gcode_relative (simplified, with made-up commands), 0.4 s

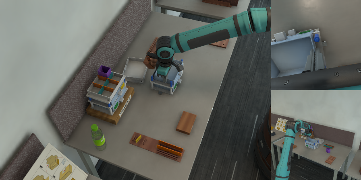R 718 528 735, 0 -1 -100, -36 93 -1, 2. Camera 94 1246 1860, 48 -39 -78, -70 -71 -8

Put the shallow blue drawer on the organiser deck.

G91 G1 X2.7 Y0.3 Z-4.5 A0.0 B0.0 C0.0 S0.0
